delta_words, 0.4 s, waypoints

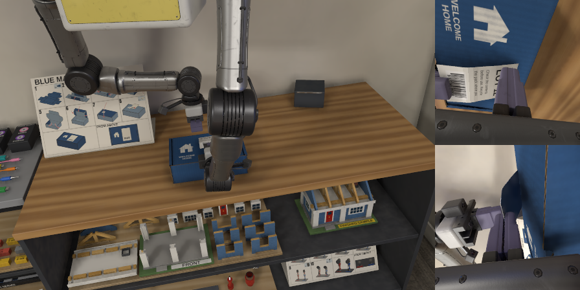R -83 714 1004, -11 5 99, 1 100 -5, 0. L -134 691 1090, 0 100 0, -11 0 99, 0. Base. Camera 824, -5 58 82, 100 9 0

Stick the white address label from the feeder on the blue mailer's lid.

R left 1 down 13 away 1 tipaway 0 close 1 L right 39 down 31 away 5 tipaway 0 B500500500
